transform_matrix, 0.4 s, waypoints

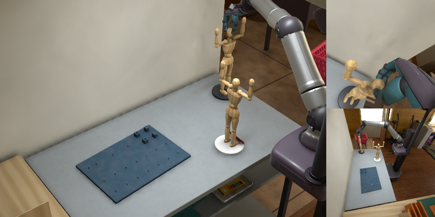R 758 -214 364, 1 4 -100, 100 -10 0, 21, tips 15 29 124, 23 65 125, 5 64 125, -10 43 56, -22 42 51. Base. Camera -703 1328 1517, 62 -49 -61, -62 -79 0
matrix: 0.098 0.995 0.006 0.758 0.994 -0.098 0.038 -0.214 0.039 0.002 -0.999 0.364; gripper: 0.021; thumb: 0.015 0.029 0.124; index: 0.023 0.065 0.125; middle: 0.005 0.064 0.125; ring: -0.010 0.043 0.056; little: -0.022 0.042 0.051
base: 0.000 0.000 0.000

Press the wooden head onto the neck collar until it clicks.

matrix: 0.098 0.995 0.005 0.758 0.994 -0.098 0.038 -0.213 0.039 0.001 -0.999 0.353; gripper: 0.006; thumb: 0.018 0.059 0.112; index: 0.021 0.049 0.120; middle: 0.005 0.047 0.118; ring: -0.010 0.042 0.056; little: -0.022 0.041 0.051
